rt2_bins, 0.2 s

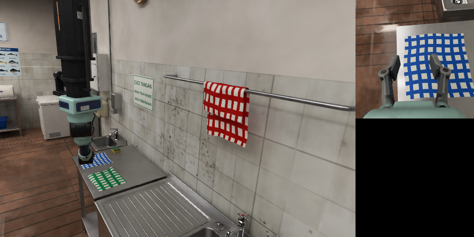R 576 -357 159, 67 -28 -69, -38 -92 0, 60. Base. Camera -1148 687 985, 54 -80 -27, -82 -57 4

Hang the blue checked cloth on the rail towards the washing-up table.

0 132 128 108 128 128 130 95 128 128 128
